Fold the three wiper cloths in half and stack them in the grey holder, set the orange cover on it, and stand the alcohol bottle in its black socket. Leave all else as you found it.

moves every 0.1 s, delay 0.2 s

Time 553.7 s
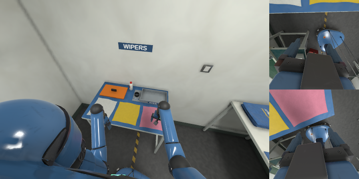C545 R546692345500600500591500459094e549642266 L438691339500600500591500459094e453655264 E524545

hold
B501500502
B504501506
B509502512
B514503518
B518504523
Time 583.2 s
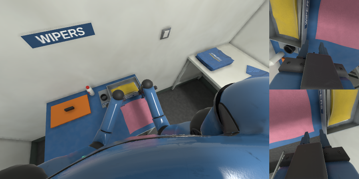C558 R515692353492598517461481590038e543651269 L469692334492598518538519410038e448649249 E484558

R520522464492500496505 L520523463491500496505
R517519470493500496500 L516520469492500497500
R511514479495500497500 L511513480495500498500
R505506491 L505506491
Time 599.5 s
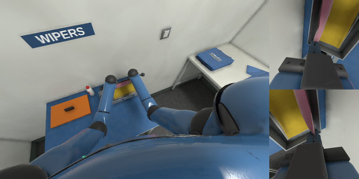C558 R493688395495589546464455582008e528641297 L448686375483589541536545418002e447640274 E484558

R509523481496499499500 L510527479497500499500
R508521482496499500500 L509526479497500499500
R507518483497500500500 L508522481497500498500
R506514485498500500500 L507517484
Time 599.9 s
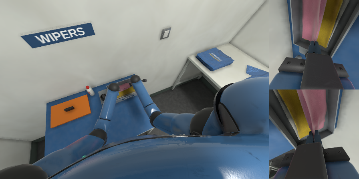C558 R496697387496591542464460584008e532645289 L452696366484591538536541416002e448644265 E484558

R503507491 L504510491499500499500
R501502497 L501503497499500500500
hold
hold
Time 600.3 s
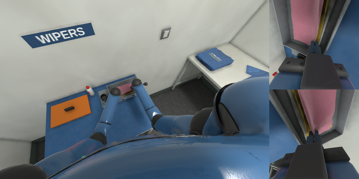C558 R499703381495592539464462585008e534647285 L455703359485593535537538415002e448646261 E484558

hold
L500499500
hold
hold
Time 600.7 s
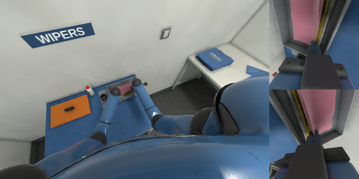C558 R499703381495592539464462585008e534647285 L455703359485593534537537415002e448646260 E484558

hold
hold
R498500499500501500500 L498500499
R496500498500504500500 L496499497
R494499496500506500500 L494499496
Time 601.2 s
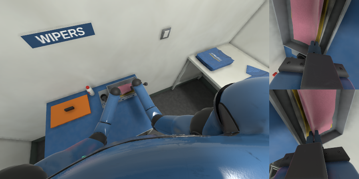C558 R499703381495592539464462585008e534647285 L455703359485593534537537415002e448646261 E484558

R493499496500506500500 L493500496
R493500497500505500500 L493500496
R494500497500504500500 L494500497
hold
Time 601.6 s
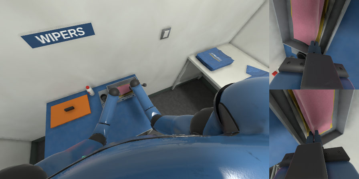C558 R496703380498592539470462588008e533647285 L453703358485593534537537415002e447647259 E484558

R500500499500501500500
hold
R500500500
hold
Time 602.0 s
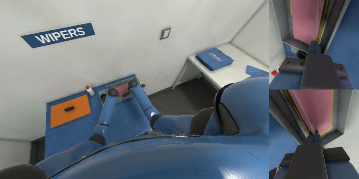C558 R495703379500592539474462589008e532647285 L451703357485593534537537415002e447647258 E484558

hold
R500499500500500500514 L500500500500500500520
hold
L500499500
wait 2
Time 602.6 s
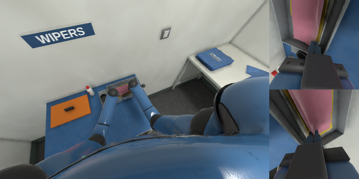C558 R495703379500592539474462589013e532646285 L451703357485593534537537415007e446647258 E484558

hold
R500498499499499501500 L500498500
R502486497498495503500 L500486500499500499500
R505473494496491504500 L498473499498500499500
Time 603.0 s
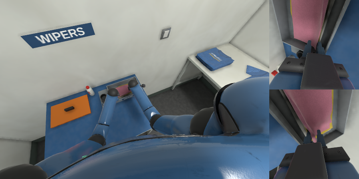C558 R495703379500592539474462589022e532646285 L451703357485593534537537415022e447647258 E484558

R509468489496490505504 L486469495497500498505
R513471484496491504500 L473473491496500496500
R514482482497495502500 L460486488496501495500
R513493482498498501506 L452498486497501495509
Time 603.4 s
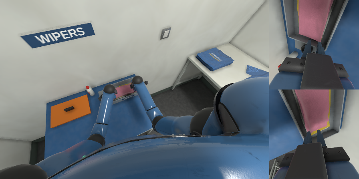C558 R497693376490593534466464587022e535647283 L448694356487594532537534414022e445647259 E484558

R513499481 L449503485497501494500
R514499481 L449504485496501494503
R514498481 L449503485496500495500
R514498481499500499504 L450503485497500495503
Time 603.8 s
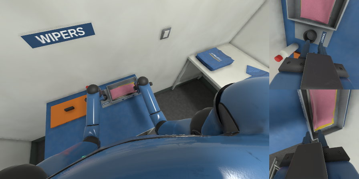C558 R503688368486594531463466586028e539649277 L429691350496596527539526412031e439647256 E484558

R514499481 L450503484497501495500
R514499481 L449503485496501495504
R514498480 L449503485496500495500
R514498481499500500504 L449503485497500495503
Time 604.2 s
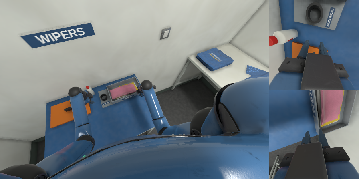C558 R509688359487595530462467587032e543651268 L406692344505597522539518410037e432647257 E484558

R514498481 L450503485497501494500
R514499481 L450502485496501494503
R513499481 L449502485496501495500
R513498481499500499504 L450503485497501495503
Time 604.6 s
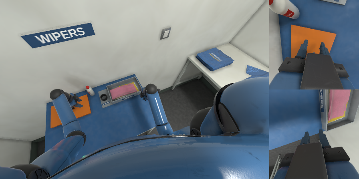C558 R516687351487595529462468587036e546651259 L383694337514598517540510409044e420643262 E484558

R512499483 L456502487497500496500
R510499486 L464501489497500497500
R506499492 L479500493
L494500498
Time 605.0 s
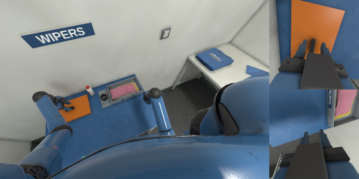C558 R522686341488595529462469587040e548651251 L359695330523597511539501408050e405635268 E484558

hold
R501500501 L501500500500500500500
hold
hold
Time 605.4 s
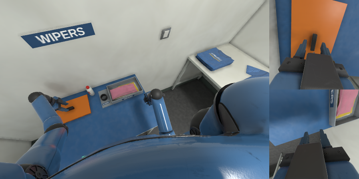C558 R523686340488595528462469587040e549650248 L356695329524597510539500408050e400631269 E484558

L500506500500500500496
L501512500500500500490
L502516501
L502518501500499501494
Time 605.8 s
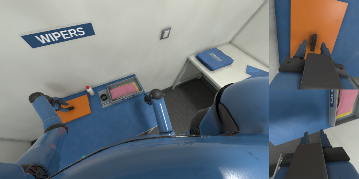C558 R523686340488595528462469587040e549650249 L356697329524596510539500408049e400631270 E484558

L501517501
L501514500
hold
L500501500
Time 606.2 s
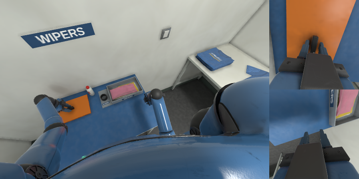C558 R523686340488595528462469587040e549650248 L357704329524597510540500408036e400631270 E484558

L500500500500500500464
hold
hold
hold
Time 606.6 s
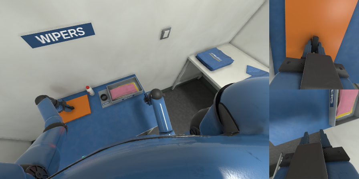C558 R523686340488595528462469587040e549650249 L357706330524597510540500408022e400630271 E484558

L501497499
L506487494
L513475488
L520466483
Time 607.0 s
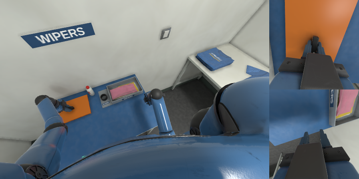C558 R523686340488595528462469587040e549650248 L357705329524597510540500408022e400631270 E484558

L526462483
L535469493
L543480505
L546489514
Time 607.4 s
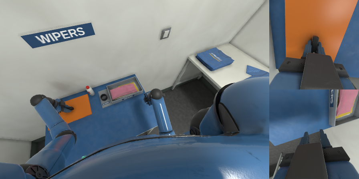C558 R523686340488595528462469587040e549650249 L367690323523597511540501408022e409639262 E484558

L548495519
L548498521
L547498521
L547497520
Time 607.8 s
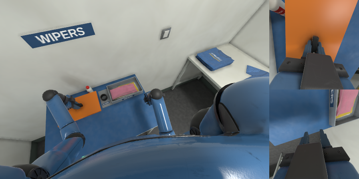C558 R523686340488595528462469587040e549650248 L388687329523597510540500408022e420644259 E484558

L548498520
L547498520
L547497521
L547497521
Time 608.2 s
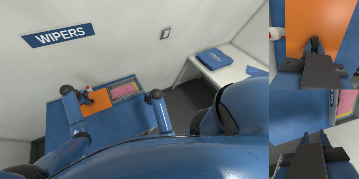C558 R523686340488595528462469587040e549650249 L409686338523597510540500408022e427645261 E484558

L547498521
L547498520
L547497520
L546497521
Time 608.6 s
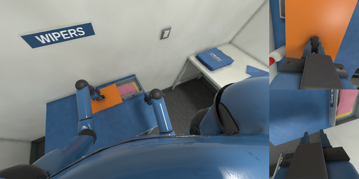C558 R523686340488595528462469587040e549650248 L430686347523597510540500408022e433644264 E484558

L546498522
L545500525502500499500
L542501529503500499500
L540502532504500500500
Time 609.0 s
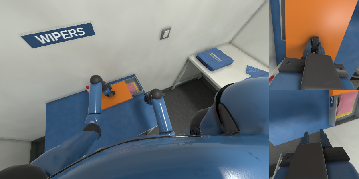C558 R523686340488595528462469587040e549650248 L451685357523597510540500408022e439642271 E484558

L537503534504500500500
L532503531504500499500
L525502525504500499500
L513501514
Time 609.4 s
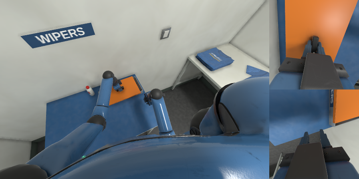C558 R523686340488595528462469587040e549650248 L466687369524596514540504408022e446636281 E484558

hold
L499498500
hold
hold
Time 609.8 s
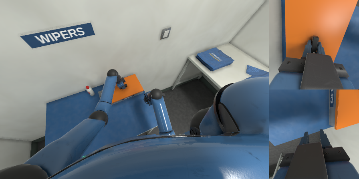C558 R523686340488595528462469587040e548650248 L473688376524595517540506408022e449632286 E484558

hold
L500504501
L500508501501501500500
L500509501
